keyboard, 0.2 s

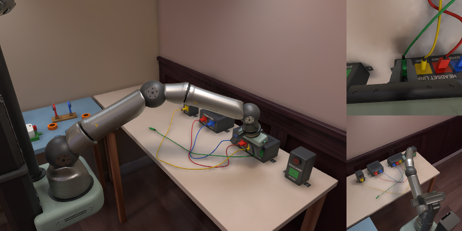R 341 646 888, 29 94 19, -55 0 84, 10. Camera 698, 0 46 89, 100 1 0

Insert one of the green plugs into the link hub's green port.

> d4 w3 x10
